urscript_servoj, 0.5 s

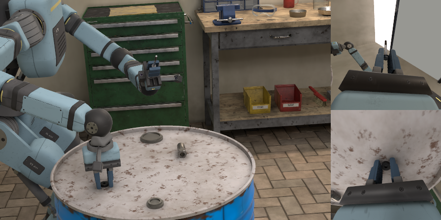R joints 109 101 -124 80 -91 74 60, 344 -852 889, 0 0 -100, -98 -18 0, 22. L joints 53 -18 -80 62 -136 -40 -83, 505 -375 1073, 13 -76 64, -11 63 77, 14. Torso joints 289. Camera 490 -2130 1559, 2 94 -35, 100 -5 -6
servoj([1.8958, 1.7694, -2.1634, 1.3963, -1.5882, 1.2899, 1.0421]) # right
rq_move(195) # right
servoj([0.9333, -0.3060, -1.3973, 1.0735, -2.3725, -0.6909, -1.4481]) # left
rq_move(218) # left
set_torso([0.289])

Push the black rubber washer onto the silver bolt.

servoj([1.9482, 1.7868, -2.1342, 1.4183, -1.5998, 1.3772, 1.0483]) # right
rq_move(255) # right
servoj([0.9339, -0.3054, -1.3964, 1.0752, -2.3721, -0.6899, -1.4485]) # left
rq_move(255) # left
